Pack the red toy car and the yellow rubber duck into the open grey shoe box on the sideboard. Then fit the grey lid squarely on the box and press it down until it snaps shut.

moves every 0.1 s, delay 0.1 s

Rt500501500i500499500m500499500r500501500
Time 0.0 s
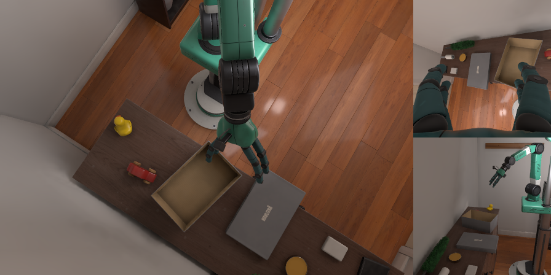C582 R517669257507573432415540535126t518426647i518574647m482574647r482426647e506600371

R496498494498500502500t500512500i500488500m500488500r500512500
R489496484496500504500
R479492471493500507500t500510499i500490499m500490499r500510499
R471489460490500510500t500506499i500490499m500490499r500510499
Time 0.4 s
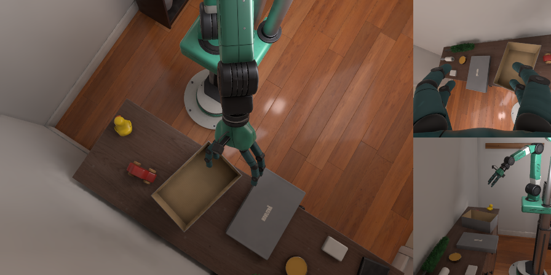C582 R513668251503570429414538533106t518439647i518561647m482561647r482439647e506600368

R467487455488499512500t500505500i500489500m500489500r500511500
R465486453487499513500t500505500i500488500m500488500r500512500
R464485454487498514500t500507500i500495500m500495500r500505500
R463483453486497514500t500508500i500495500m500495500r500505500
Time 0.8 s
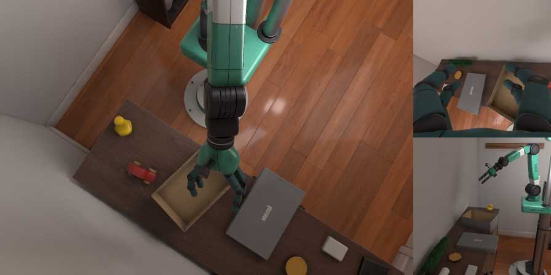C582 R500662233494557418408528526087t518446646i518549647m482549647r482451647e505602356

R463483454486495515500i500499500m500499500r500501500
R462483455486494515500t500504501i500486500m500486500r500514500
R462485457487493516500t500502500i500499500m500499500r500501500
R462487460488492516500t500505500i500493500m500493500r500507500
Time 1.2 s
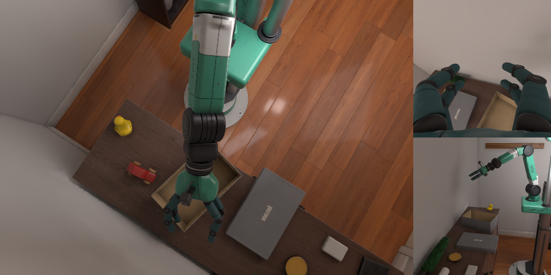C582 R486656215491540409402512516073t518452647i518541647m482541647r482459647e502605343

R464490463489490516500t500502500i500505500m500505500r500495500
R465493465490489516500
R468498469491488515500t500499500
R470503473492487515500
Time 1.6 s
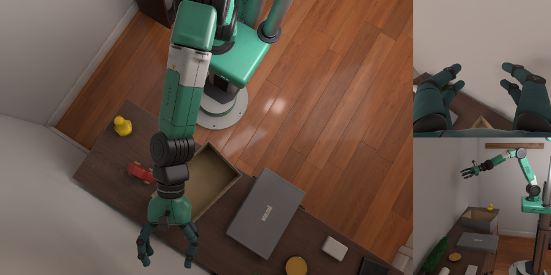C582 R473653201497527404400492501075t518454647i518545647m482545647r482455647e494611330

R470510478494486515500
R470517482496485514500
R470525488498484513500
R471533493499483513500
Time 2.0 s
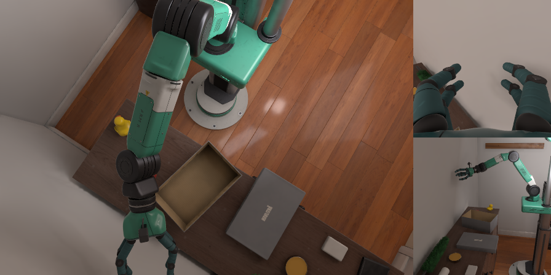C582 R463658194512522403405473482076t518454647i518546647m482546647r482454647e483619320

R470540500502483512500
R470547505504483510500
R471550511506483508500
R473552515507484507500
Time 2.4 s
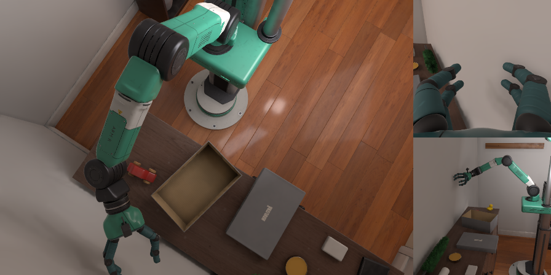C582 R452676195530529409417462460076t518454647i518546647m482546647r482454647e469631313

R474552519508485506500
R476551523508487505500
R477550525509488503500
R479549527509488502500
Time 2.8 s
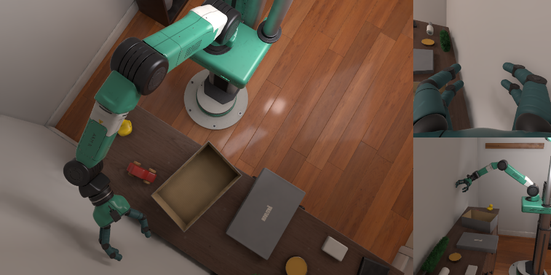C582 R441699205545542421430462439076t518454647i518546647m482546647r482454647e457642310

R479550529510489502500
R480549531510490501500
R482547533510490500500
R482547534510490499500
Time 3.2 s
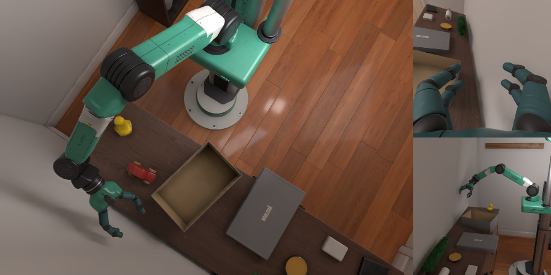C582 R435716216554551433439469427076t518454647i518546647m482546647r482454647e447653309

R483546536511491499500
R484546537511492499500
R486543539511492499500
R486544540511492498500
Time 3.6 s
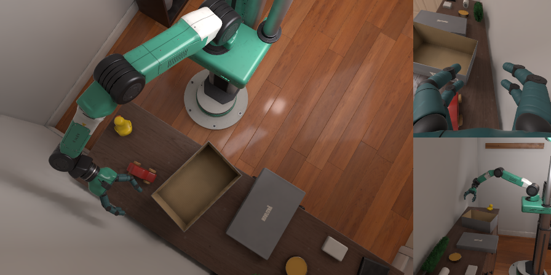C582 R428734231562559447447481417076t518454647i518546647m482546647r482454647e439664311

R487542540511492497500
R489541541511493496500
R491534536510494497500
R494526528508495498500
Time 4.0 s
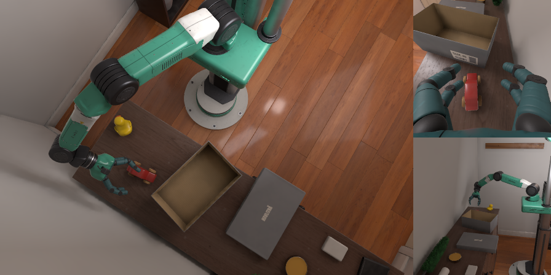C582 R424751248569563464456497410076t518454647i518546647m482546647r482454647e432675313

R497516517505497499500
R499507508
hold
hold
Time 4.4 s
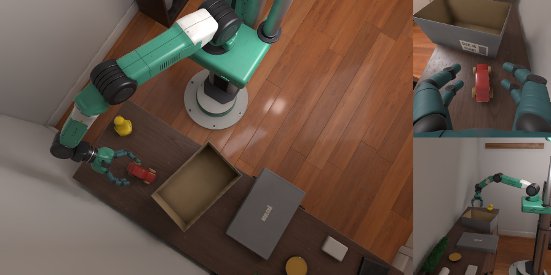C582 R423753252570563467457500410076t518454647i518546647m482546647r482454647e431678314

hold
R501510499
R503522499
R506534498
R506537497
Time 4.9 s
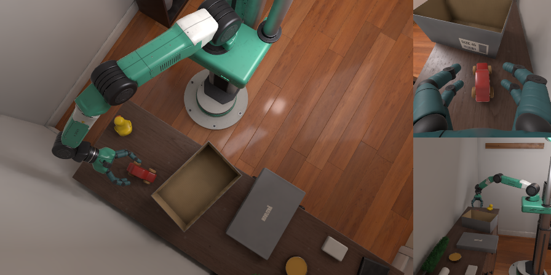C582 R424759251570563467457500410076t518454647i518546647m482546647r482454647e431682313

R506534498500499500500
R505530498
R505526498500500500500
R505522498
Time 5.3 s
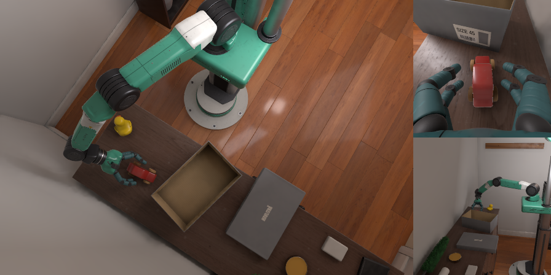C582 R426772250571563468458500409076t518454647i518546647m482546647r482454647e431692311

R503513499
hold
hold
R500500500t500506500i500494500m500494500r500506500
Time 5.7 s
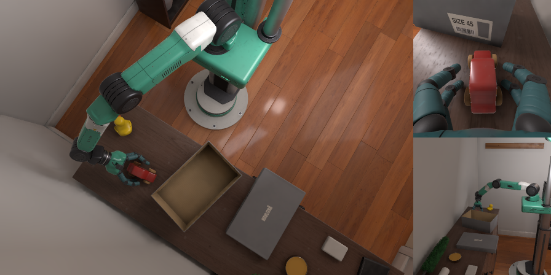C582 R427776250570563467458500409076t518454647i518546647m482546647r482454647e431694311

Rt500512500i500488500m500488500r500512500
Rt500512500i500488500m500488500r500512500
Rt500512500i500488500m500488500r500512500
Rt500512500i500488500m500488500r500512500
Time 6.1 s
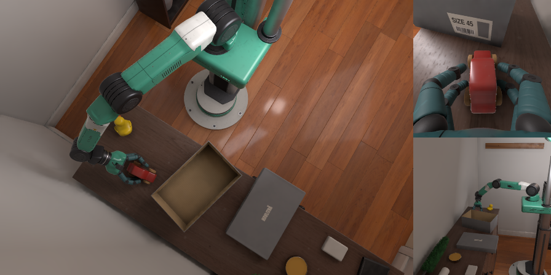C582 R427776250570563467458500409049t518468647i518533647m482533647r482467647e431694311

Rt500508500
Rt500505498i500491498m500491498r500509498
Rt500512495i500480493m500480493r500520493
Rt500516493i500475490m500475490r500525490
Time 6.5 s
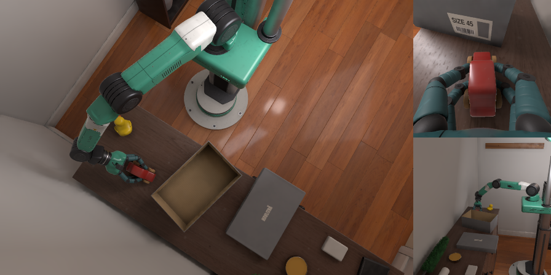C582 R427777250570563467458500409033t518475646i518525646m482525646r482475646e431694311

Rt500516494
Ri500477491r500522491
Rm500478492r500522492
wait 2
R502486499500505500500
R504472499500511500500
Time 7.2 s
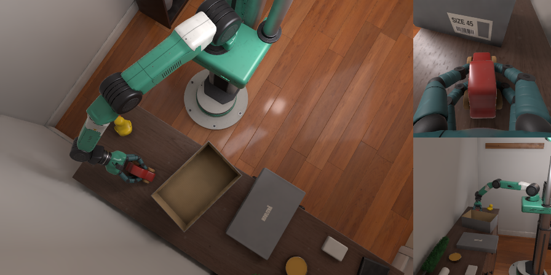C582 R427776250570563466456500410032t518476645i518524646m482524645r482476645e431692311

R506456498500516500500t500516494i500476490m500476490r500524491
R508450498500519500500
R509449496500521500500t500519492i500472488m500472488r500527489
R511455496500521500500t500522491i500469486m500469486r500531486
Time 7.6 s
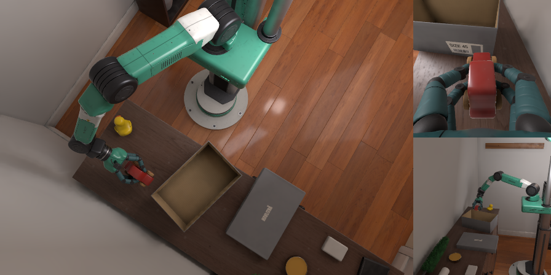C582 R430757248559563450436500424032t518476645i518524645m482524645r482476645e435666315

R514464495500521500500t500523490i500467485m500467485r500533485
R516472493500521500500
R518479492500522500500
R519483491500522500500
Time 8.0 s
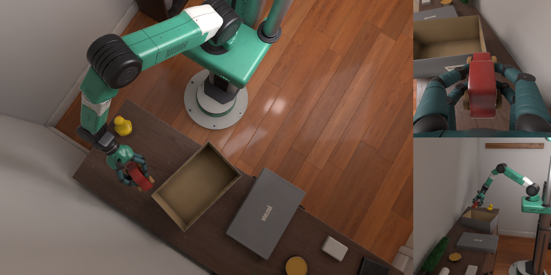C582 R435746245542563435416500445031t518476645i518524645m482524645r482476645e444647318

R520487490500521500500
R520490490500521500500
R521493489500521499500
R522495489500522499500
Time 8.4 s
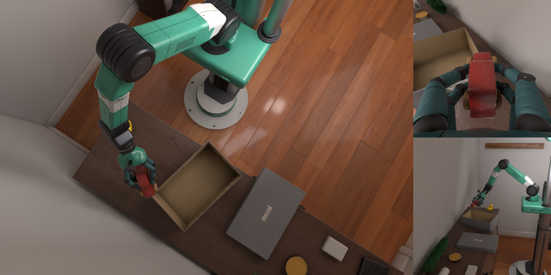C582 R443741241522563425404500472031t518476645i518524645m482524645r482476645e455637317

R523496488500521500500
R522498488500521500500
R523499488500522500500
R522500488500522500500
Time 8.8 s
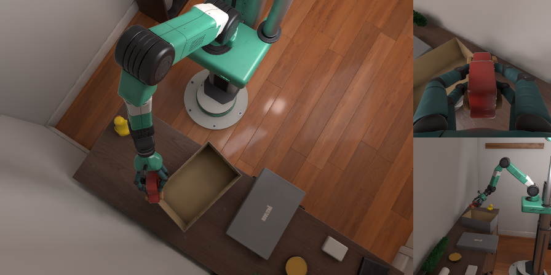C582 R452741236497563422400500504031t518477645i518524645m482524645r482476645e467632312

R523499488500522500500
R523500488500522500500
R523500487500522500500
R523500487500522501500
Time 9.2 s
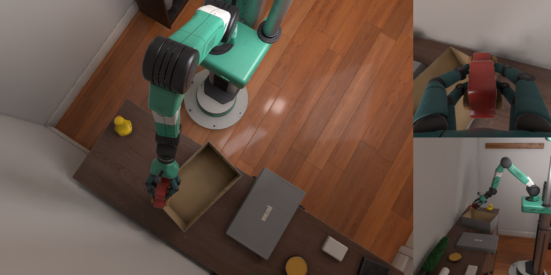C582 R459741232478563425404501529031t518477645i518524645m482524645r482476645e483631306

R523501486500523501500
R523502487500523500500
R523505486500522500500
R522507487500522500500
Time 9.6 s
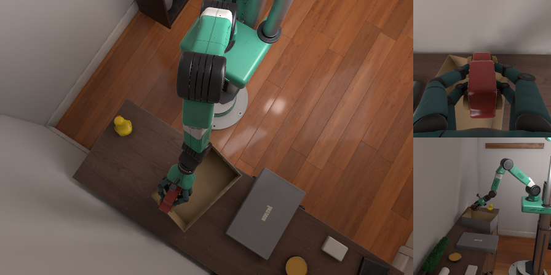C582 R468742227457563435417500555031t518477645i518524645m482524645r482476645e498634300

R520508488500519500500
R516507491500515500500
R508505496500509500500
R503502499
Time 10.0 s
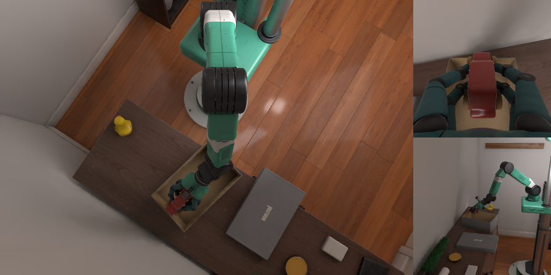C582 R474744224445563445430500571031t518476645i518524645m482524645r482476645e508639296

hold
hold
R500511500
R500524500
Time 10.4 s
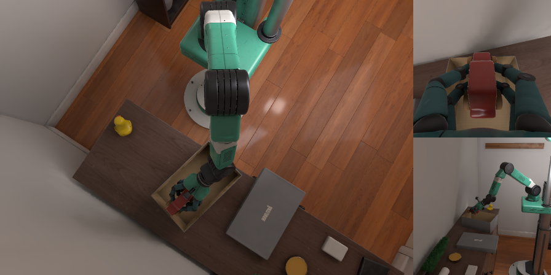C582 R474745224444563446430500572031t518477645i518524645m482524645r482476645e508640295

R499539500
R499545500
R500545501
R500538501
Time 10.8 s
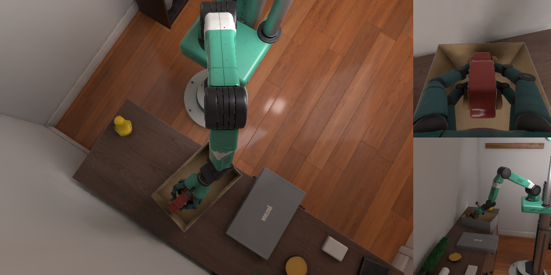C582 R474762224444563446431500572031t518477645i518524645m482524645r482476645e508652287

R500530501
R500524501
R500520501
R500517500t500517493i500474489m500474490r500525490
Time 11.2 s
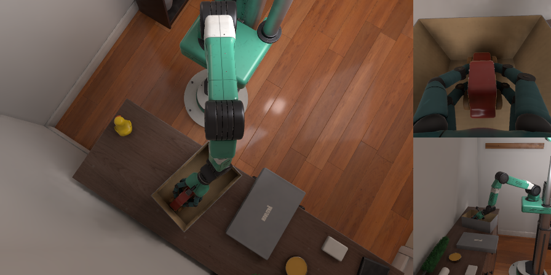C582 R474772224444563446430500572031t518477645i518524645m482524645r482476645e508661283

R500512500t500506499i500491498m500491498r500509498
Rt500499500i500501500m500501500r500499500
Rt500497500i500503500m500503500r500497500
Rt500496500i500504500m500504500r500496500
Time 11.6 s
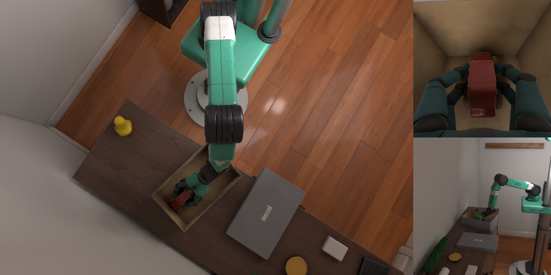C582 R474775224444563446430500572037t518473645i518527646m482527646r482473646e508664282

Rt500486500i500514500m500514500r500486500
Rt500487501i500513501m500513501r500487501
Rm500509501
hold
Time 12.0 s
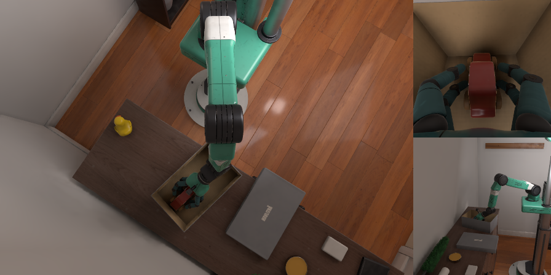C582 R474775224444563446430500572062t518461646i518539646m482539646r482461646e508664282

Ri500501500
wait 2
R501485501
R502469502
R503451503
